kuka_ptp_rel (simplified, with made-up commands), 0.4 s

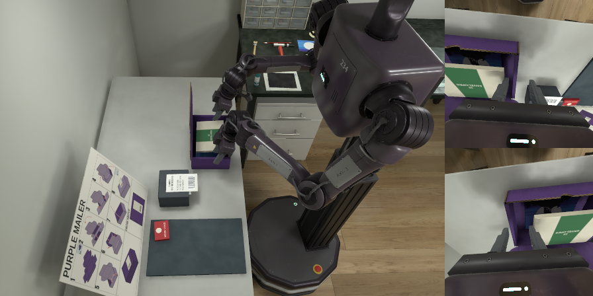R joints -22 20 12 111 -48 -63 56, 389 -323 104, 32 -5 -94, 15 99 -1, 43. L joints 21 1 -62 81 -19 -80 73, 419 -109 101, 32 -2 -95, 13 99 2, 43. Torso joints 920. Base. Camera 589 653 1157, -15 -60 -79, -98 17 5

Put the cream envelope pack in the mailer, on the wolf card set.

R: PTP_REL {A1 3.03, A2 2.90, A3 -5.39, A4 -11.91, A5 7.37, A6 4.87, A7 -5.13}
R: GRIP(45.5)
L: PTP_REL {A1 1.90, A2 -5.17, A3 -1.29, A4 -15.48, A5 -0.27, A6 8.26, A7 0.59}
L: GRIP(45.4)
SET_torso({t1 0.9})
